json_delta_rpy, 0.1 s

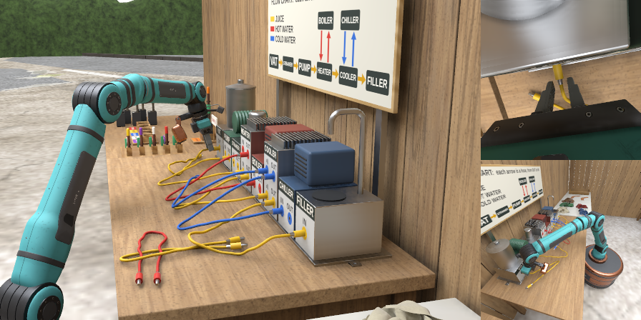R 736 629 61, 27 -1 -96, -4 -100 0, 25. Base. Camera 182 -1419 536, 31 92 -24, 95 -32 -1

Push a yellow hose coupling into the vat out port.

{"arm": {"position": {"x": -1.0, "y": 0.0, "z": 2.0}}}
